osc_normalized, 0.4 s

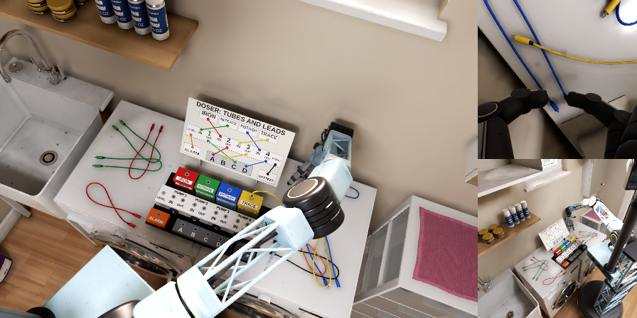R 917 -31 84, -4 0 -100, -97 23 4, 25, tips 0 -25 157, 30 125 157, 0 23 160, -30 124 157. Base. Camera 169 -161 1401, 39 28 -88, 64 -76 5

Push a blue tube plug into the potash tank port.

[-0.096, 0.275, -0.317, 0.002, -0.003, -0.216, 0.67, 0.000, 0.000, 0.000, 0.000, 0.000, 0.000, 0.000, 0.000, 0.000, 0.000, 0.000, 0.000, 0.000, 0.000, 0.000]
